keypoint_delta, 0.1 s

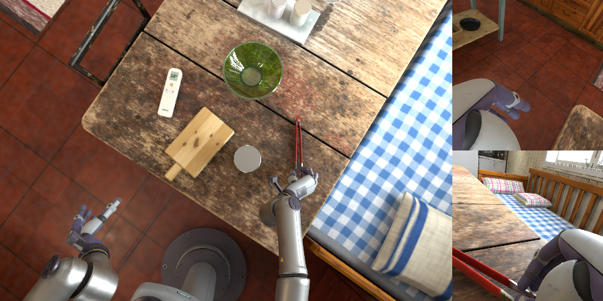R 255 1051 16, 4 90 44, 97 -14 19, 9, tips 19 44 133, 24 64 135, 5 75 137, -14 74 133. L -360 775 -88, 13 70 70, 88 -41 25, 106, tips 17 12 136, 28 -115 137, 6 -116 138, -18 -116 134. Camera 1847, -1 100 9, 100 1 0

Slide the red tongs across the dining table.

R506500470506500499487502497t500514495i499493498m500493498r500497500 L500500500500500500500500499
